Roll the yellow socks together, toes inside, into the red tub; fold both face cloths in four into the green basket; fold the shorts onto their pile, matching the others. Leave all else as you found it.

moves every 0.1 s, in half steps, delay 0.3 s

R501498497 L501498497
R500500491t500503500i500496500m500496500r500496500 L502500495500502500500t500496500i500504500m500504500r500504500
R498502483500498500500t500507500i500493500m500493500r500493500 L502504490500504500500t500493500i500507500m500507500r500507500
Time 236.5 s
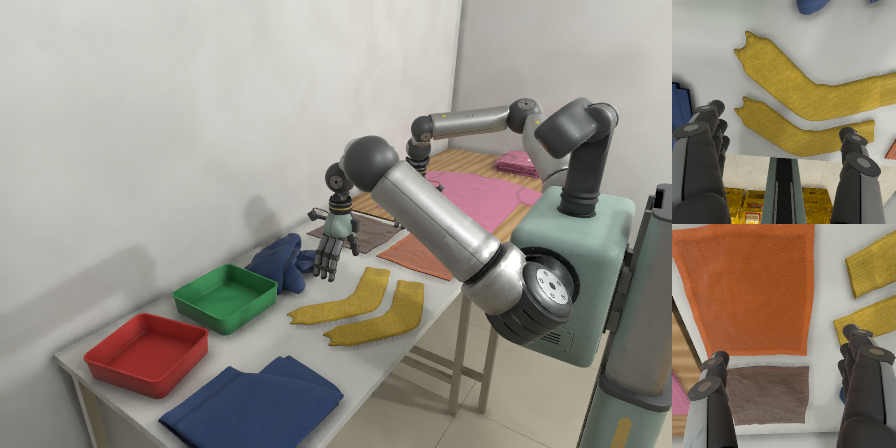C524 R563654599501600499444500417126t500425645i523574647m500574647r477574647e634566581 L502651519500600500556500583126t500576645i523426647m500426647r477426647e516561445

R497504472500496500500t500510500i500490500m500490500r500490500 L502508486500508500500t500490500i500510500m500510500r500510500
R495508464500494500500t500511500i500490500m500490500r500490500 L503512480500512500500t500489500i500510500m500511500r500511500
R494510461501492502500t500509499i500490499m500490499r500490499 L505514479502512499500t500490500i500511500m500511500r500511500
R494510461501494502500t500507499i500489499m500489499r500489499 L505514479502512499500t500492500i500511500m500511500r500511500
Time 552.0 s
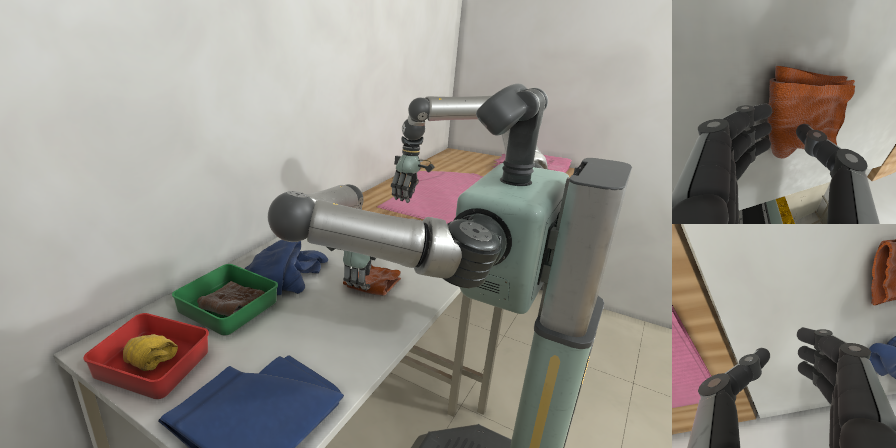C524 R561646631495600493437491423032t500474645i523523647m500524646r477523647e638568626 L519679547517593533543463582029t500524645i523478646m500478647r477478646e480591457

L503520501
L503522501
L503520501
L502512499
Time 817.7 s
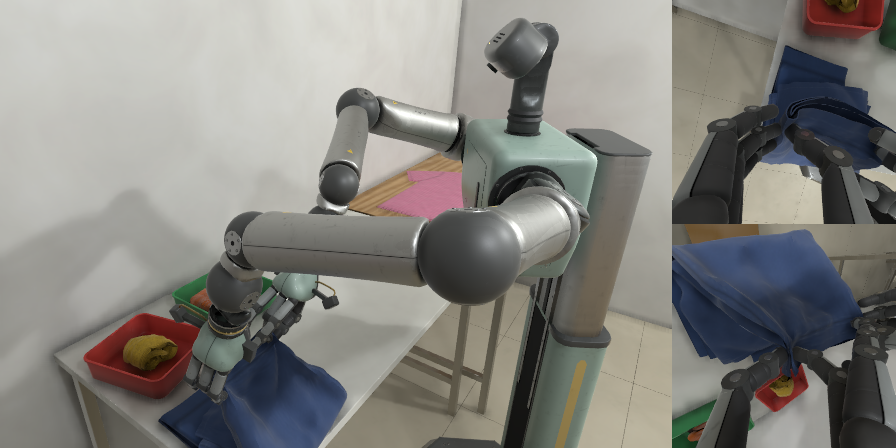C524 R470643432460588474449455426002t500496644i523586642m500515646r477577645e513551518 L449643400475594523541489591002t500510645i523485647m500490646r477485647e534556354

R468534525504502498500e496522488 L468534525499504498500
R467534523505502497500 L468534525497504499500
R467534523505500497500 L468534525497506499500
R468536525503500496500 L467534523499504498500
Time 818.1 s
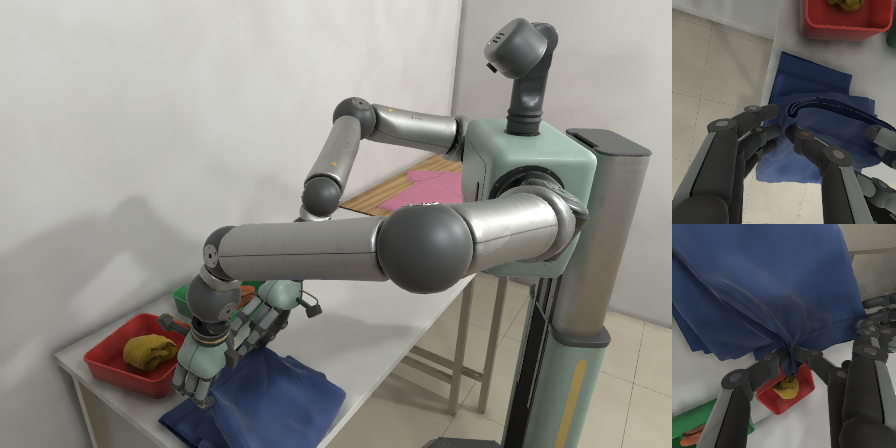C524 R462652437461589477449459425002t500496644i523586642m500515646r477577645e511557519 L440652406478595523544489589002t500510645i523485647m500490646r477485647e522558363

R470534524503500496500 L470534524499504498500
R471532523504500498500 L471532523497504499500
R475530522504500498500 L473532522497504499500
R479526520504500498500 L478528518499504498500
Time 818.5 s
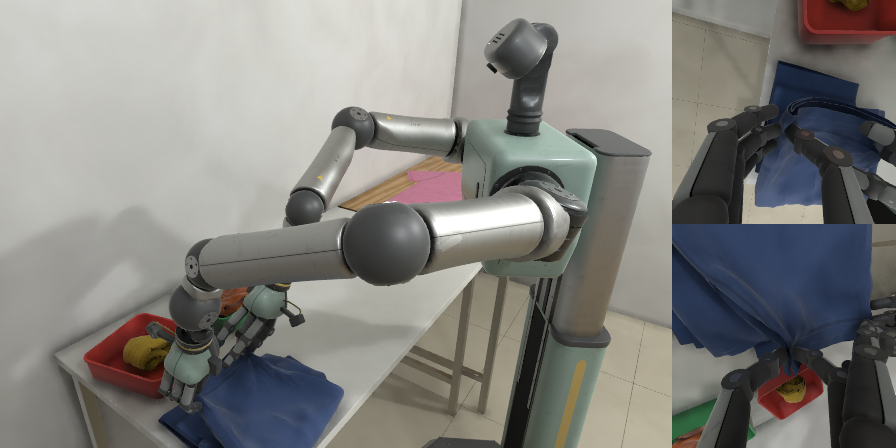C524 R455660441464591480447462424002t500496644i523586642m500515646r477577645e510562518 L434660410480595522547489588002t500510645i523485647m500490646r477485647e515561371

R481524516504500498500e499536489 L481522516499502498500
R487518513504500498500e500532491 L486518512499502498500
R490512512e502524486 L492512511
R495508507 L495508507
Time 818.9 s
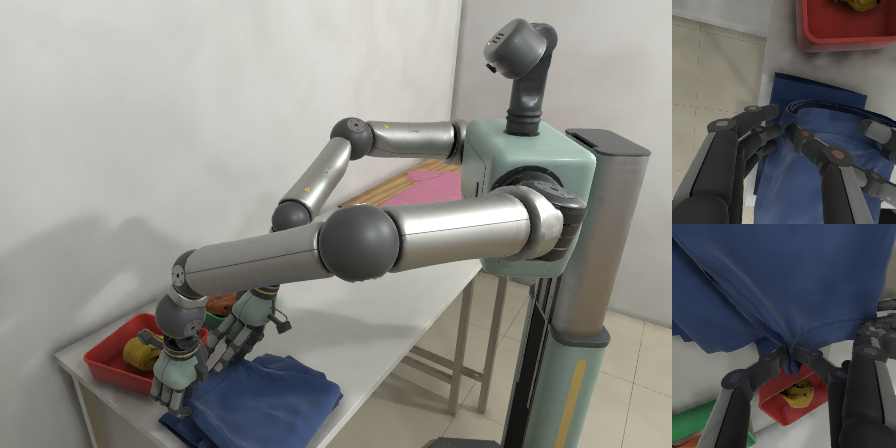C524 R448667446466592483447466422002t500496644i523586642m500515646r477577645e510569516 L427668415483596522550489586002t500510645i523485647m500490646r477485647e507567382

R498504505 L498502505498500501500
L501500502
hold
hold
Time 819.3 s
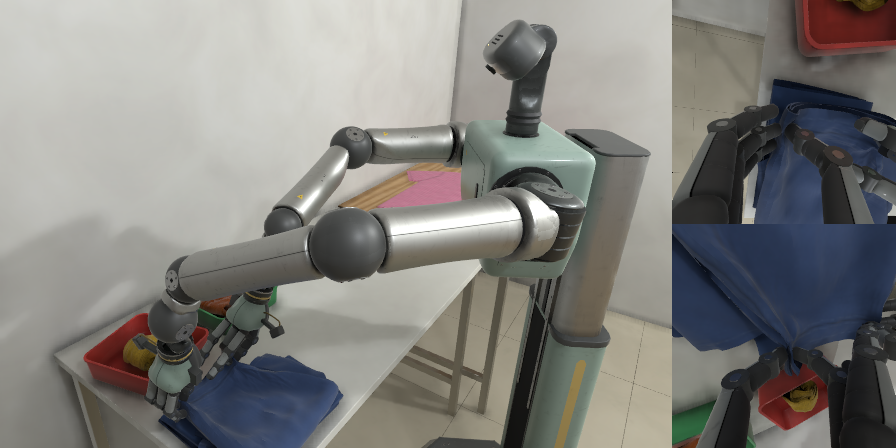C524 R446671448466593484447467422002t500496644i523586642m500515646r477577645e510572516 L424671417484596522550489586002t500510645i523485647m500490646r477485647e505569385

R500502504502500499500 L500500504499500498500
R498506505 L498504505
R496510509502500499500 L497512508499502498500
R493514513502500499500 L496516509499502498500
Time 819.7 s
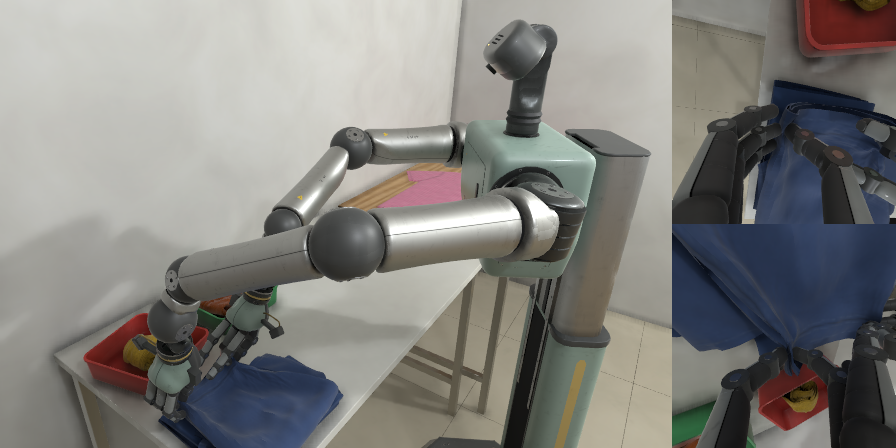C524 R446671448466593484447467422002t500496644i523586642m500515646r477577645e510572516 L424671417484596521550490586002t500510645i523485647m500490646r477485647e505569386

R493518513504500498500e502532486 L495516512499502498500
R493516513e501532488 L494516510499500498500
R494512510502500499500e503526487 L496512509499500498500
R496508509e503516487 L498508505497500499500
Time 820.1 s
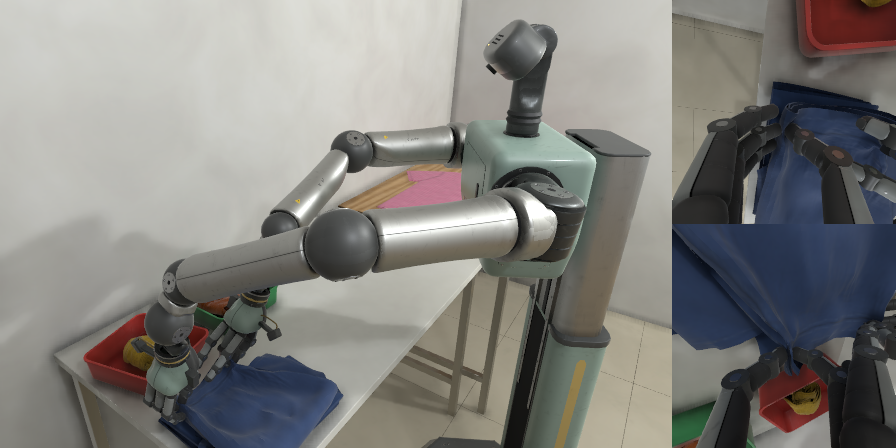C524 R444674450467593485447469421002t500496644i523586642m500515646r477577645e510574515 L423674418486597521551489585002t500510645i523485647m500490646r477485647e503572390

Re503510492 L502502504
hold
hold
hold
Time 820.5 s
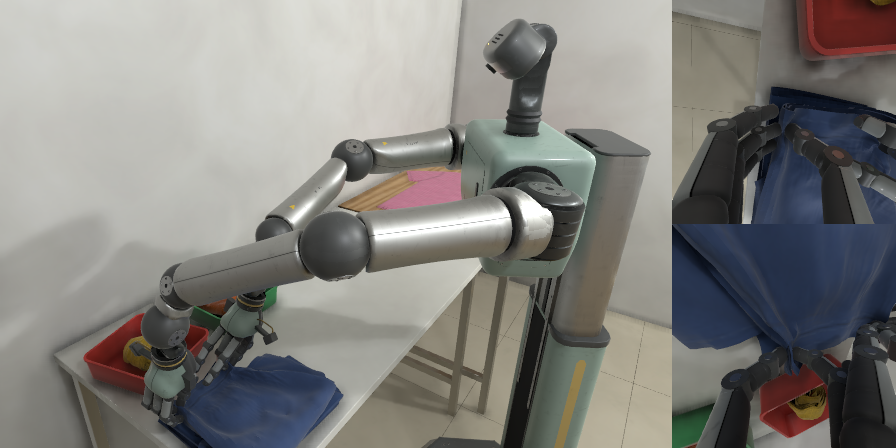C524 R442677451468594487446471421002t500496644i523586642m500515646r477577645e510579513 L421677419487597520551489585002t500510645i523485647m500490646r477485647e501574395

hold
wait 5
R504498504t500519488i500504497m500468483r500503499 L502498499t500506500i500429494m500496501r500429494
R505496506t500504495i500508494m500482492r500512494 L501496497t500511500i500421489m500492501r500421489
R506496508t500486500i500514489m500501499r500520489 L501494497t500516500i500432486m500487501
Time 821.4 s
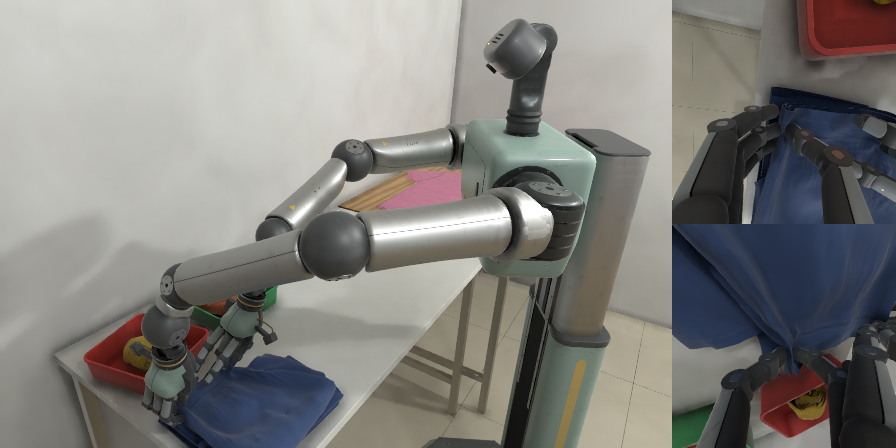C524 R442677451468594487446471421002t500496644i523586642m500515646r477577645e510579513 L421677419487597519551490585002t500510645i523485647m500490646r477485647e501575395

R506496508t500481501i500513490m500508501r500518489 L501494497t500514500m500486500
R505496506t500480501m500511502r500513491 L500496496t500508500i500487491m500492500r500487491
R505494506r500508493 L500496496t500503500i500489492m500497500r500489492
R506496508t500494500i500505496m500504501 L501494497m500501500r500491493
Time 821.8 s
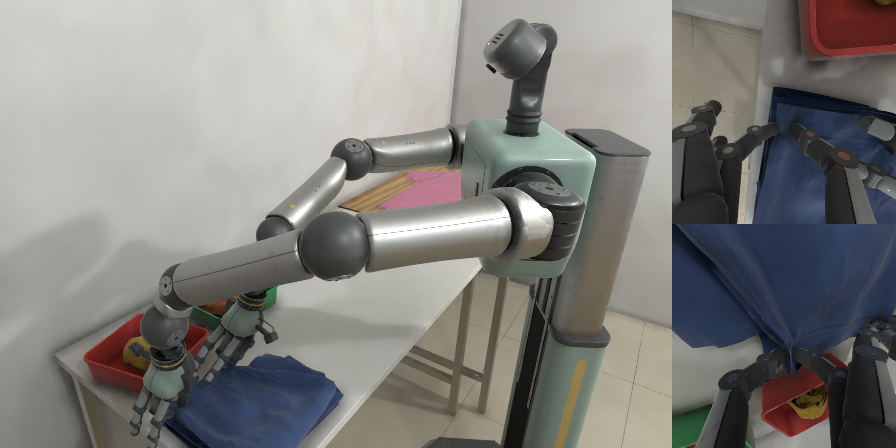C524 R443677452468594487446471421007t500490644i523591638m500514645r477592638e510578515 L421677419487597519551490585021t500520645i523411639m500482647r477412640e501575395

R506494508t500499500i500504497m500501500 L501494497i500494495r500494495
R507488505i500504497m500499500 L501486497
R507480505i500504496 L501480497r500497497
R505476506i500504496 L500476496r500497498
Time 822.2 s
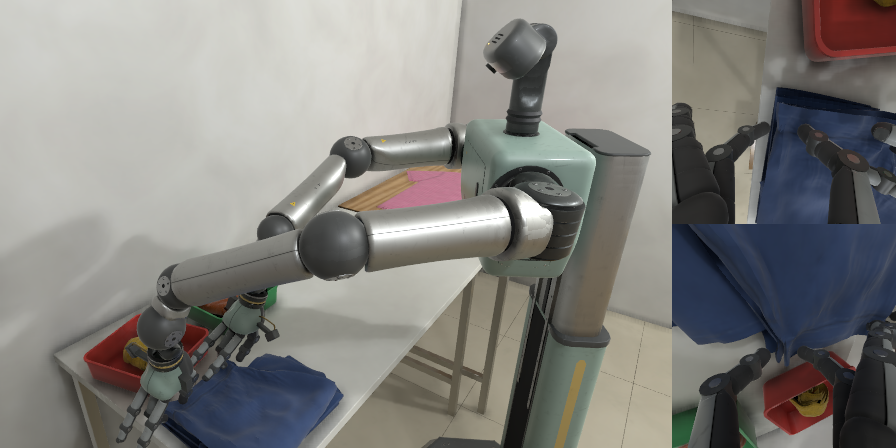C524 R443676454468594487446471421032t500474645i523597634m500524647r477601630e509577517 L420676418487597520551490585031t500525645i523399630m500477647r477398630e501575395

R506472508 L502474495
R512462505i500503498 L505460493r500497497
R517448503498500501500 L512446492501498502500r500499499
R519440502i500504496 L512440489502496504500r500499499
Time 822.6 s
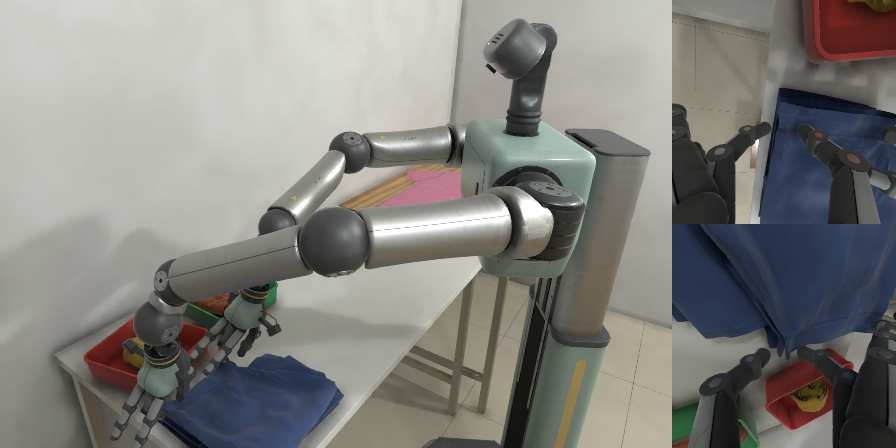C524 R444673454468594487446471421030t500475645i523599633m500523647r477602629e509575519 L419673417487597519551490585030t500525645i523398629m500477647r477400631e501573395

R520442503496500502500e500462518 L512442489501496502500
R519442502i500502498 L511440490501496502500
R515448504498500501500 L510444493
R512468501 L509466495501498502500
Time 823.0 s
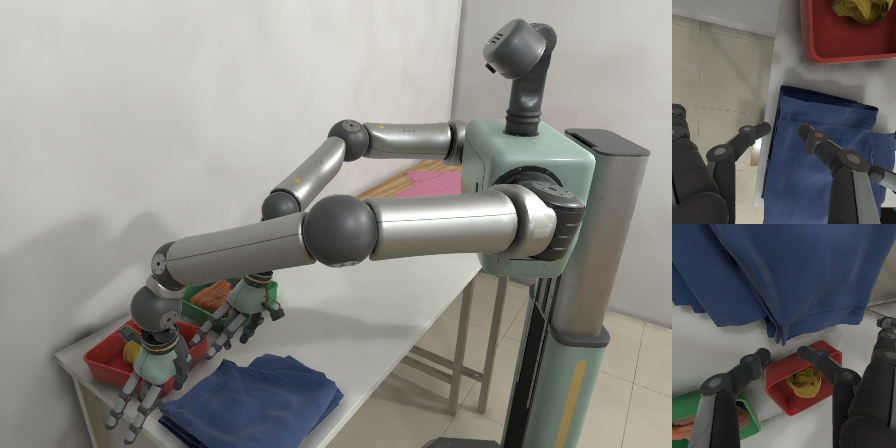C524 R447661455467593486447469421030t500475645i523601630m500523647r477602629e508566525 L421662414485597520549490586030t500525645i523398629m500477647r477398629e505564388

R505486502
hold
L501498502
hold
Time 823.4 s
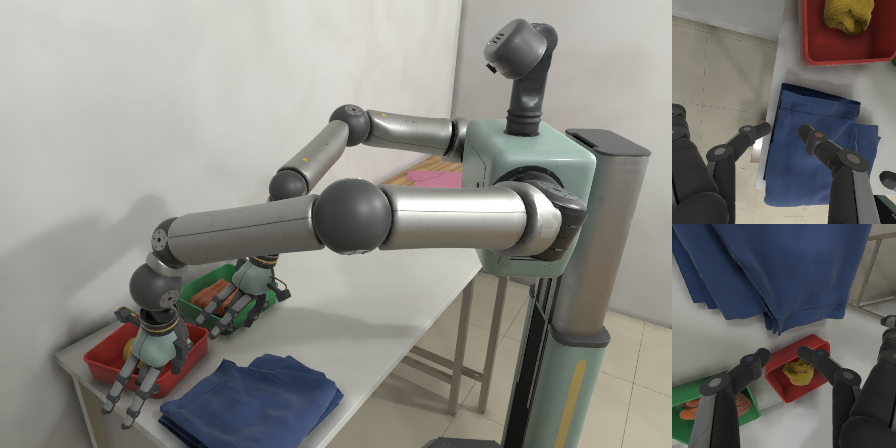C524 R449653455466593485447468422030t500475645i523603629m500523647r477602629e509561527 L422653412484597520548490587030t500525645i523398629m500477647r477397629e507559385

hold
R516496510500490500500t500497500m500503500 L511484499501500502500t500503500m500496500
R527494518503478501500t500494500m500507500 L514472497502498504500t500506500m500493500
R530492523504474500500t500491500m500510500 L517466498502496504500t500510500m500490500
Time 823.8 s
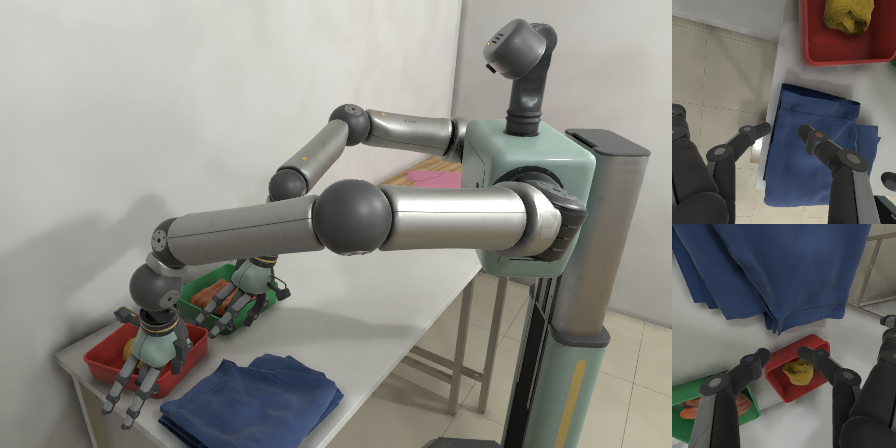C524 R449653455467593485447468421030t500475645i523603629m500523647r477602629e509561527 L422653412484597520548490587030t500525645i523398629m500477647r477397629e507559385

R530494523506476499500t500489500m500511500 L517468498t500512500m500489500
R529494521506476499500t500488500m500512500 L514468497502498504500t500512500m500488500
R529494521504476498500t500487500m500512500 L514470497502498504500t500513500m500488500
R529494521504476498500t500487500m500512500e504482525 L517468498502498504500t500513500m500488500
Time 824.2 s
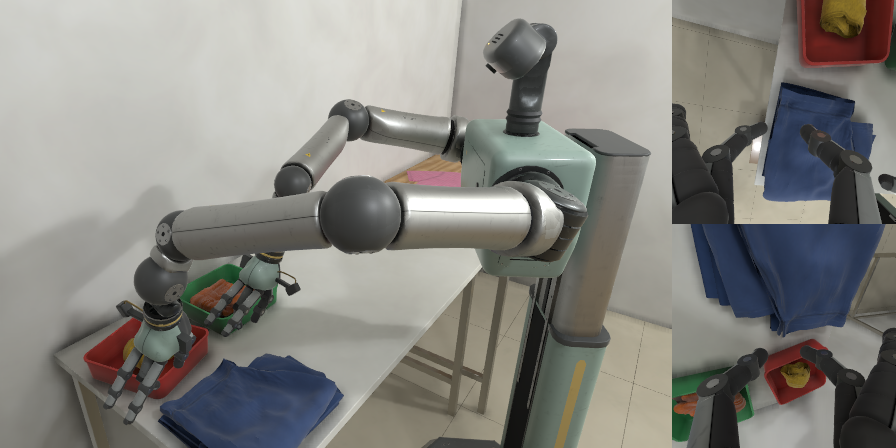C524 R453652457469593482458470415040t500471645i523603629m500528647r477602629e509559533 L424648412482596521547490588041t500530645i523398629m500472647r477397629e510557381

R531494522504474500500t500487500m500512500 L517468498502498504500t500513500m500488500
R531494520506474499500t500487500m500512500 L516468496502498504500t500513500m500488500
R529494521504476500500t500487499m500512499 L516470496501496502500t500513500m500488500
R531500522504474503500t500487499m500512499 L515472499501496502500t500513500m500488500
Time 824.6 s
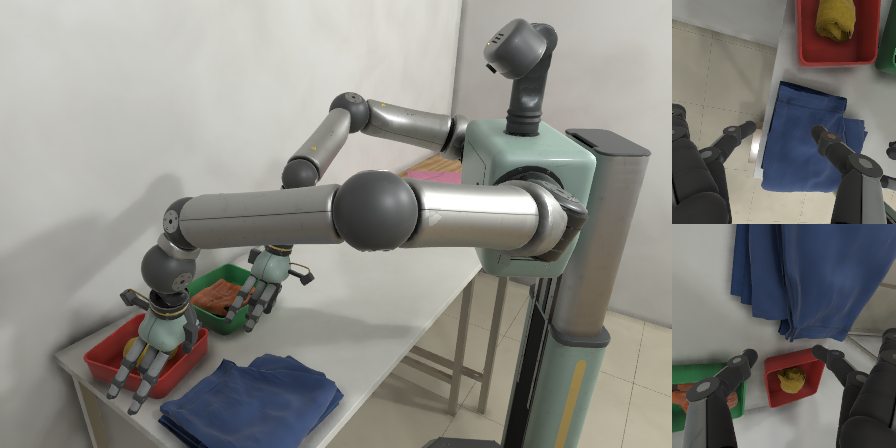C524 R459651462473594480474473407066t500458645i523603629m500542647r477602629e509555539 L426642411479595522546489588067t500543645i523398629m500458647r477397629e514553375

R534508523504474504500t500487500m500512500 L515474499501498502500t500512500m500488500
R536512522504472504500t500487500m500512500 L515474499501498502500t500511500m500488499
R535512520504472507500t500489501m500512500 L517476498501496502500t500511500m500488499
R536512522504472507500t500490501m500510500 L517476498501496502500t500512499m500489499
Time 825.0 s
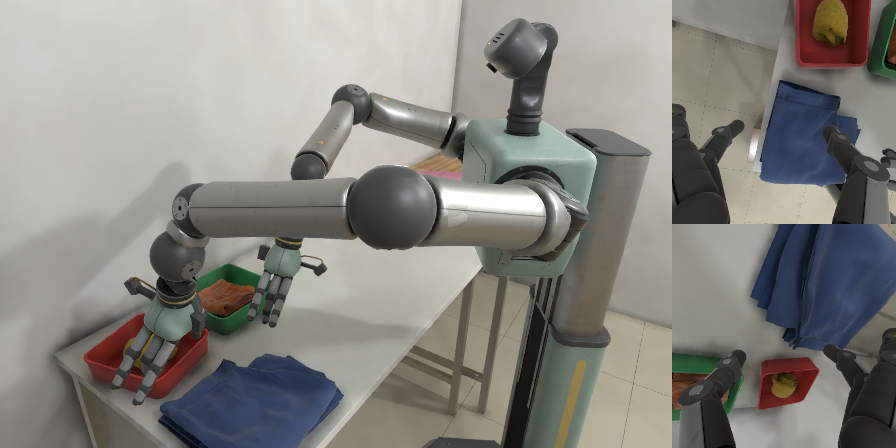C524 R466650466476595478493476403094t500444645i523603629m500556647r477602629e510552545 L429636410477595523544489589096t500557645i523398629m500444647r477397629e518551371

R536510522504472507500m500507500 L517474498m500493500
R534510523504474507500t500495500e506492521 L515476499501498502500
R536512522503472505500t500497499 L515474499501496502500
R535512520503472505500 L516476496501496502500t500501500
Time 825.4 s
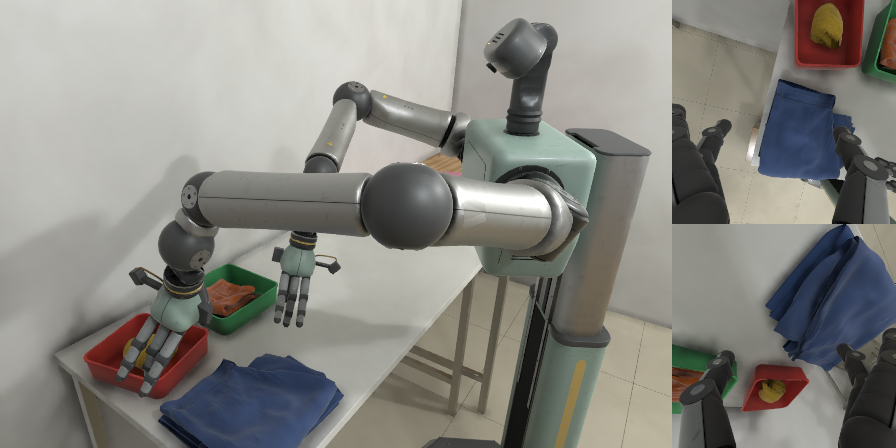C524 R474654471477594476518480404126t500429646i523603629m500572647r477602629e512551553 L433630409474594523542489590126t500572645i523398629m500427646r477397629e522548367

R535510520504472507500 L514474497
R536512522504472507500 L515476499501498502500
R536512522504472507500 L517476498501496502500
R534512523504472507500 L517474498501496502500
